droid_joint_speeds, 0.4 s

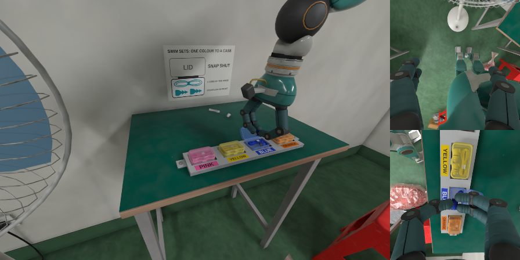R joints 89 109 -111 136 75 -51 67, 272 -393 53, 7 2 -100, 94 -33 6, 4, tips 0 -12 129, 12 8 130, -12 10 131. L joints 152 79 -109 138 -50 76 -15, 258 170 317, 0 0 -100, 0 -100 0, 126, tips 0 75 145, 12 -74 147, -12 -74 147. Torso joints 473. Base. Head -45 31. Camera 171 -64 248, 61 -61 -51, -71 -71 0

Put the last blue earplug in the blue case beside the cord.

[-0.05, -0.05, -0.02, -0.03, -0.07, 0.06, 0.05, 0.99, 0.000, -0.002, 0.002, 0.000, 0.000, 0.000, 0.000, 0.000, 0.000, 0.00, 0.00, 0.00, 0.00, 0.00, 0.00, 0.00, 0.00, 0.000, 0.000, 0.000, 0.000, 0.000, 0.000, 0.000, 0.000, 0.000, 0.000, 0.000, 0.000, 0.000, 0.00, 0.00]
